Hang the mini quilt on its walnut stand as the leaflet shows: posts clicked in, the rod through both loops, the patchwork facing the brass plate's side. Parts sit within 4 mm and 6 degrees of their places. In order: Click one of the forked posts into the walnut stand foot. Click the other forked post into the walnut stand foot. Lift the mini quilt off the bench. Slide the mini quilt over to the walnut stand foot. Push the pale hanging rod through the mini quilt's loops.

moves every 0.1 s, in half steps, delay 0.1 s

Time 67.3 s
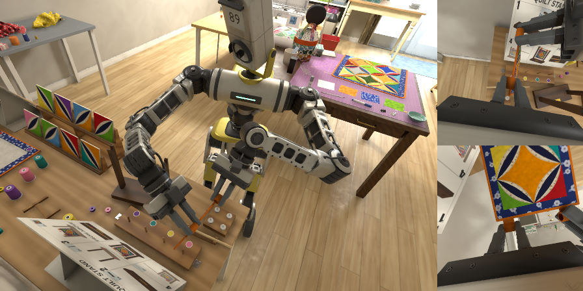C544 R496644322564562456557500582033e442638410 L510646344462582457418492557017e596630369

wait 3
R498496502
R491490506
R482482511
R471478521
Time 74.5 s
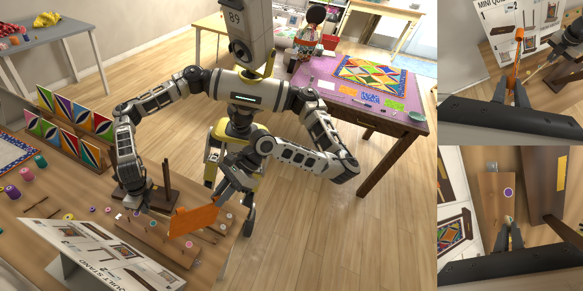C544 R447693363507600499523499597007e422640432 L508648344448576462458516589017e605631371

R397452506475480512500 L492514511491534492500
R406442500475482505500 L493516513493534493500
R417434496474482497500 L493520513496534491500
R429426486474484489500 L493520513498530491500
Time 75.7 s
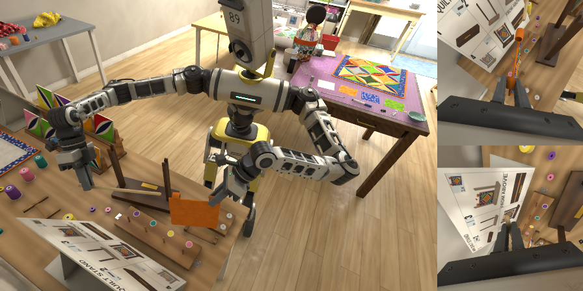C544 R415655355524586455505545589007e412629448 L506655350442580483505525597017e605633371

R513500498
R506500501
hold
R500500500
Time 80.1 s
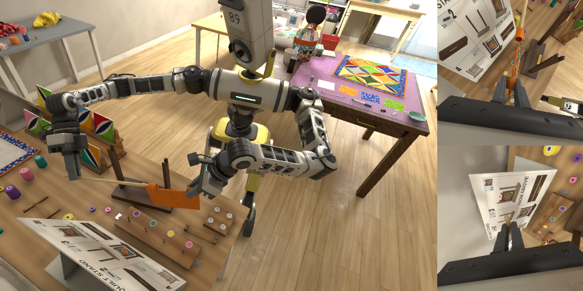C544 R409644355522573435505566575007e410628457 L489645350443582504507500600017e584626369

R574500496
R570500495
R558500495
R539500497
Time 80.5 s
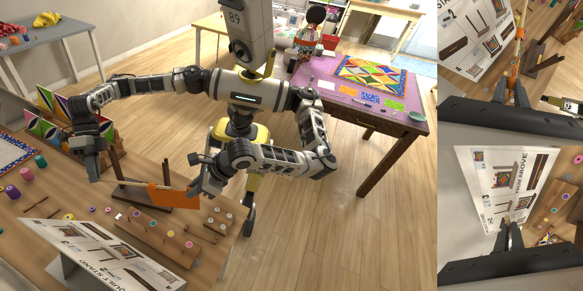C544 R424644354522573435505566575007e410628458 L489645350443582504507500600017e584626369

R521500498
R508498500
hold
hold
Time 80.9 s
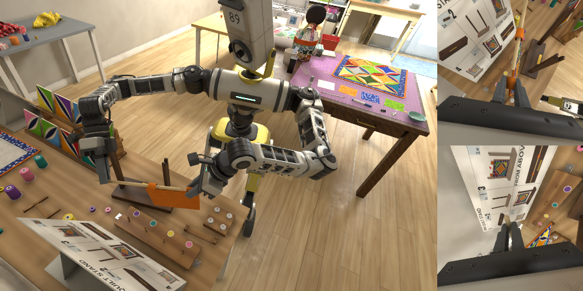C544 R430644353522573435505566575007e410628457 L489645350443582504507500600017e584626369

R500500500
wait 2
R502502500
R504502499
R510500500
R518500499
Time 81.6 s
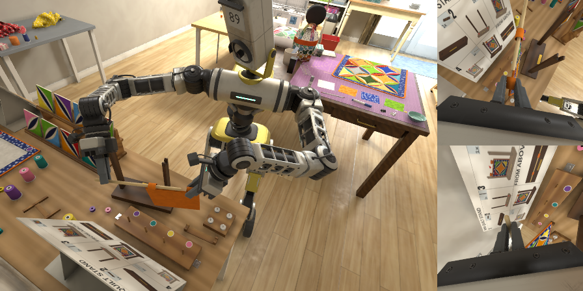C544 R430644353522573435505566575007e410629457 L489645350443582504507500600017e584626369

R525500499
R531500496
R540500495
R549500497
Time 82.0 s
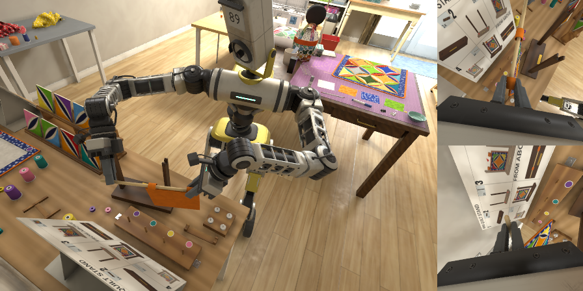C544 R435644353522573435505566575007e411629455 L489645350443582504507500600017e584626369

R558502497
R560502497
R554502496
R543502498
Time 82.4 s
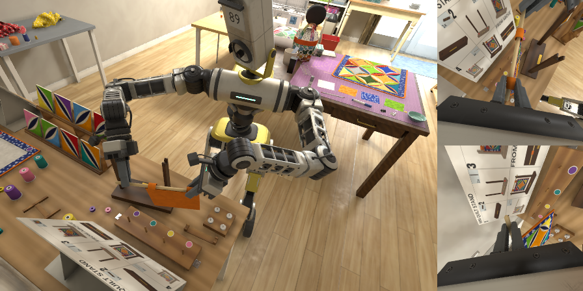C544 R446644352522573435505566575007e412630451 L489645350443582504507500600017e584626369

R527502499
R515500499
R506500499
hold
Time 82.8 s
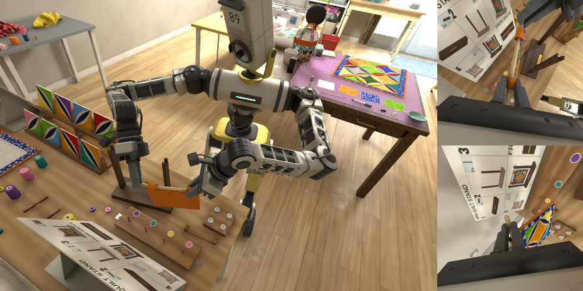C544 R453645352522573435505566575007e413631448 L489645350443582504507500600017e584626369

R500500500
hold
hold
R500500500500500500522
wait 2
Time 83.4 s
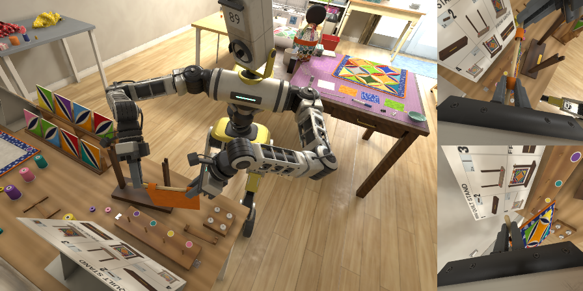C544 R453645352522573435505566575015e413631448 L489645350443582504507500600017e584626369

hold
hold
R500498502
R497494506
R493486513
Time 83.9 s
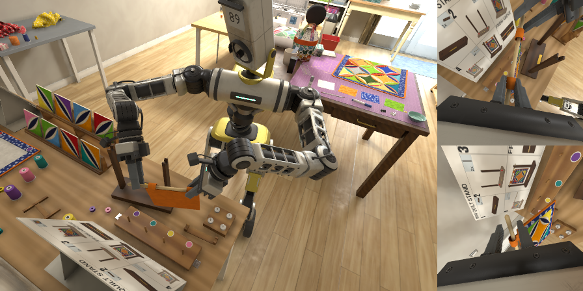C544 R453645352522573435505566575029e413631448 L489645350443582504507500600017e584626369

R488478520
R477472524
R462472527 L496502501
R450474527 L487508504498502502500
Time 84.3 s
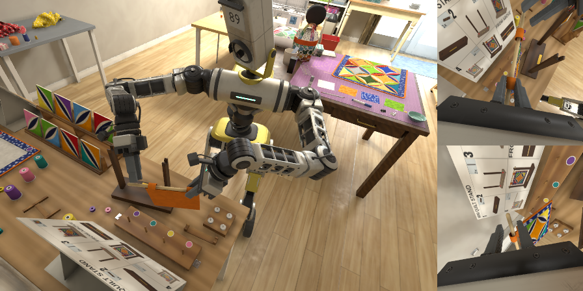C544 R450640355522573435505566575029e411629452 L489645350443582504507500600017e584626369

R444476526 L471516511494504501500
R447480522 L454522518492506500500
R454484516 L434524526487508502500
R468490510 L418524535485510503500
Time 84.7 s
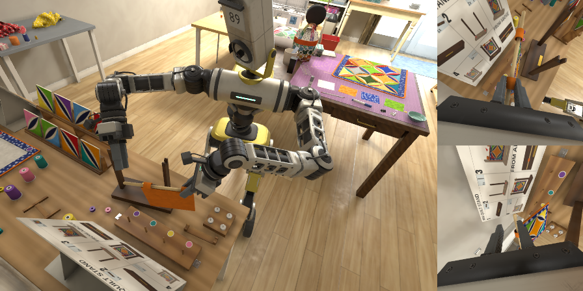C544 R440635361522573435505566575029e410626460 L483648352443582503509503599017e580627370

R482494507 L408516543483510503500
R493498503 L405502547483510503500
L410484546485510503500
L419472539485508503500
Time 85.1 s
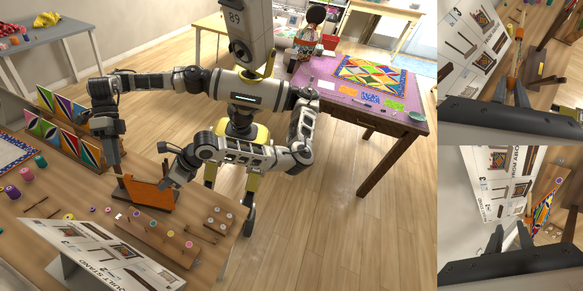C544 R435634363522573435505566575029e409625462 L465651361442581498517515597017e565626373

L435468532487506504500
R500500500 L450472525491506502500
L469480514496504501500
L482488509
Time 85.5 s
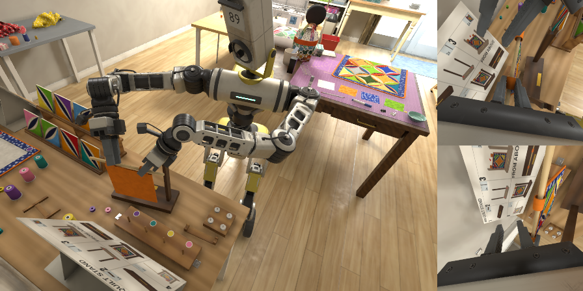C544 R435634362522573435505566575029e409625462 L450646368440580494522524595017e552620379

L491496504
hold
hold
hold
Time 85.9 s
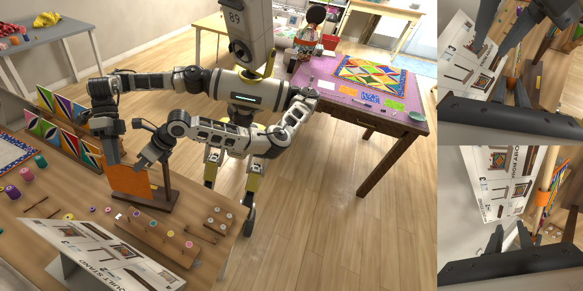C544 R435634362522573435505566575029e409625462 L448644369440580493522524594017e550619381

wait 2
R498492508500500500520
R493484517
R482472531
R471468543
